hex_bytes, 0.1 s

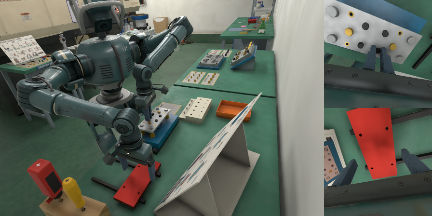R -123 500 422, 0 100 1, -90 0 44, 100. L -100 460 686, -1 100 -1, -33 -1 -94, 11. Base. Camera 565, -4 52 85, 100 9 0

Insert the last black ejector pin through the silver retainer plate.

80F80582880080080017F800800800800800800ED1800800800
